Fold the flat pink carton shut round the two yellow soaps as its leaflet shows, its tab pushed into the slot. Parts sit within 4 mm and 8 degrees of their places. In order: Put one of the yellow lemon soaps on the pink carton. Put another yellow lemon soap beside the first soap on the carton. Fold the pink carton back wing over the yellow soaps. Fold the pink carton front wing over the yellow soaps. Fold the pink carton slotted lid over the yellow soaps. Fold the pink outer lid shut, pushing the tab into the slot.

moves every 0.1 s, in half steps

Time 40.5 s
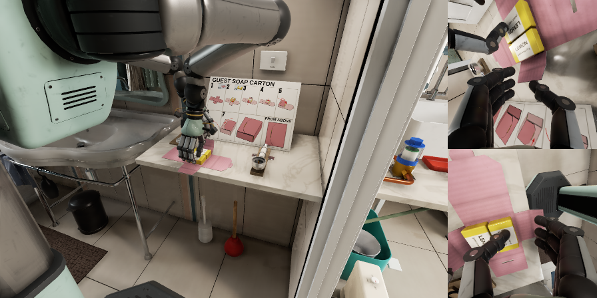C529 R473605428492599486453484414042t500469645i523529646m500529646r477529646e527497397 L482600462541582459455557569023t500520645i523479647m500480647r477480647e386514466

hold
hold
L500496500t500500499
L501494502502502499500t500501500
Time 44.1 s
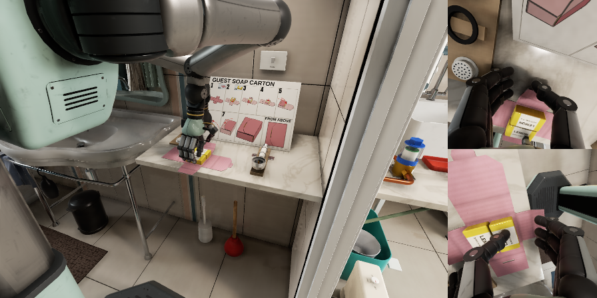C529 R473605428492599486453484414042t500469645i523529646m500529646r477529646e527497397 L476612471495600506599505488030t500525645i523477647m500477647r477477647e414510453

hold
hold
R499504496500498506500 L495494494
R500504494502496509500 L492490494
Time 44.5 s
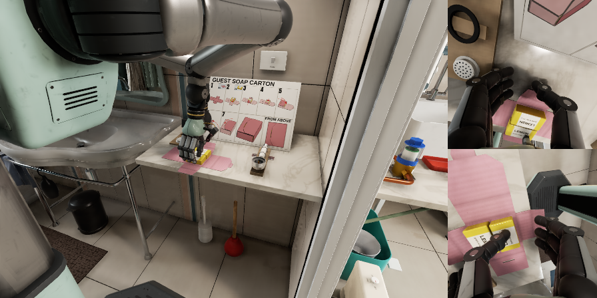C529 R473605428490599486454483413042t500470645i523529646m500529646r477529646e528497397 L475611471495600506599505488030t500525645i523477647m500477647r477477647e413509453

R500504494503496510500 L492484491500500500500
R500504494502498511500 L492480488e492482507
R500504494502498511500e517506483 L490478482499500493500t500500499e476474521
R500506494502498511500t500498500 L486478480495502485500e451480535
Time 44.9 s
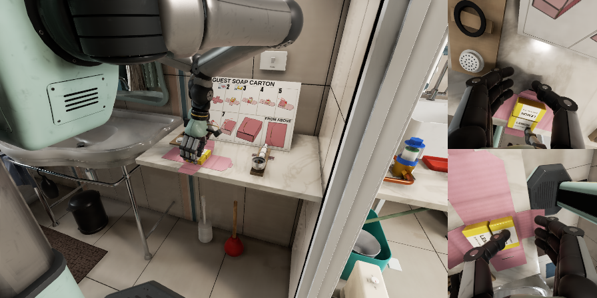C529 R474604428483598489457483411042t500470645i523529646m500529646r477529646e532498392 L474607468499600505599502489030t500525645i523477647m500477647r477477647e410505456

R499506496 L483480477493502474500e420498548
L481484474493502467500e395520550
L479486473493500464500t500499500e392522543
L480490470491500465500
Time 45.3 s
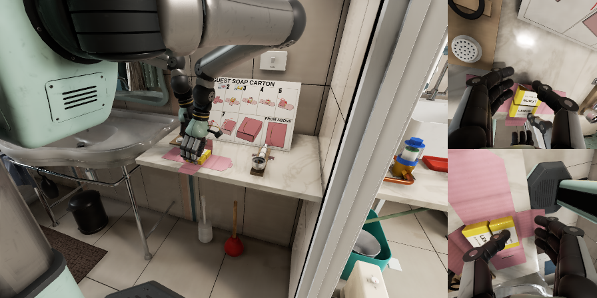C529 R474605428481598490457483411042t500470644i523529646m500529646r477529646e534498390 L471604462522598500597478488031t500525645i523477647m500477647r477477647e389507466

R499504496t500498501 L480496464493502467500
L480500462494502468500
L482506463493500474500
L483510465494500481500
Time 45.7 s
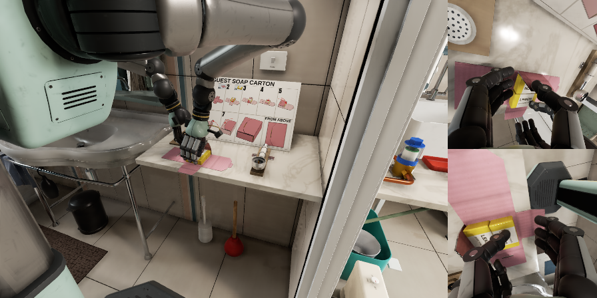C529 R474605428481598490457482411042t500470645i523529646m500529646r477529646e534498390 L468605455542591496590458490030t500525645i523477647m500477647r477477647e370513470

L488514471t500499500
L492518478
Rt500497501 L492518478
L490518479
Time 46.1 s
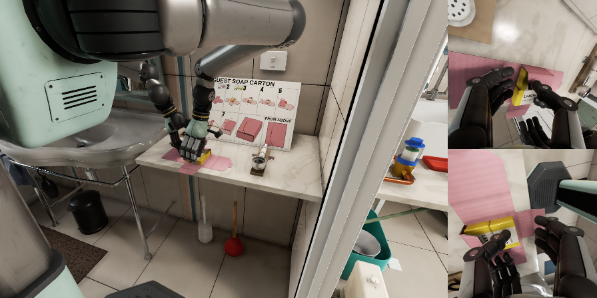C529 R474605428481598490457482411041t500470645i523529646m500529646r477529646e534498390 L466608450544590495589456490030t500525645i523477647m500477647r477477647e366516469

L494518487
L497516497
Rt500496501
hold
hold
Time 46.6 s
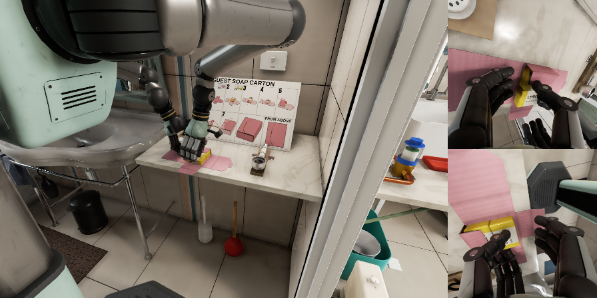C529 R474605428481598490457482411042t500470645i523529646m500529646r477529646e534498391 L465610449544590495589456490031t500525645i523477647m500477647r477477647e366518469

R502496493 L500504500t500498501
R505488488502498499500t500500501i500499500m500499500r500499500
R508488472511498491500t500503500
R511498454524498482500t500507499i500498500m500498500r500497500 Lt500498500
